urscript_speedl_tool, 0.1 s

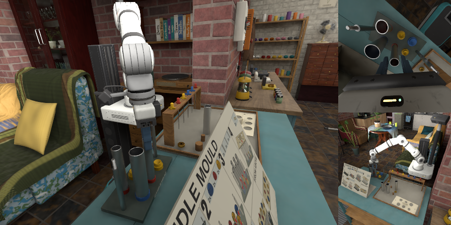R -75 257 404, 1 100 -1, -27 1 96, 35. Base. Camera 416, -2 39 92, 100 5 0

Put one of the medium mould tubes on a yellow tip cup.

speedl(in_tool([-0.067, 0.050, -0.105, 0.00, 0.00, 0.00]), a=5)
rq_move(159)
set_base([0.000, 0.000, 0.00])
